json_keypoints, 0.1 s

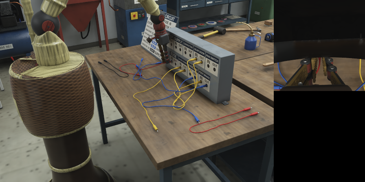R 695 57 82, 19 0 -98, -1 -100 0, 11. Base. Camera -33 -1325 716, 31 82 -47, 92 -38 -7
{"arm": {"points": [672.9, 57.6, 199.5, 695.5, 72.8, 81.6, 695.1, 42.1, 81.6]}, "base": [0.0, 0.0, 0.000]}

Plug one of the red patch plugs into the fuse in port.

{"arm": {"points": [675.4, 57.9, 200.5, 698.8, 67.9, 82.8, 698.6, 47.9, 82.8]}, "base": [0.1, -0.1, 0.000]}
